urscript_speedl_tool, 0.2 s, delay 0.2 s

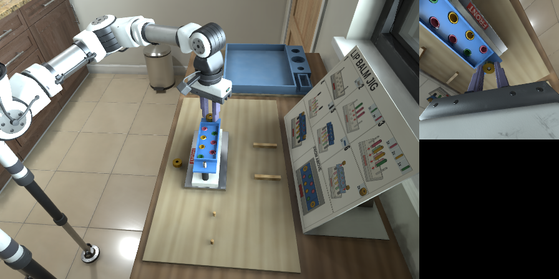R -10 507 613, 0 100 0, -83 0 56, 25. Camera 612, -2 70 71, 100 3 0

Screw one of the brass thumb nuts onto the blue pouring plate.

speedl(in_tool([-0.001, -0.002, 0.001, -0.01, -0.01, 1.98]), a=5)
rq_move(211)
